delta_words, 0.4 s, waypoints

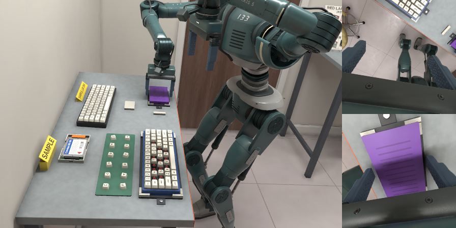R 10 637 1261, -1 100 0, -100 -1 -6, 92. L 118 341 919, 0 100 0, -39 0 92, 110. Base. Camera 667, 5 50 86, 100 -9 0

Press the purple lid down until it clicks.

R up 10 away 10 tipaway 0 close 10 L right 0 tipaway 0 B500500500
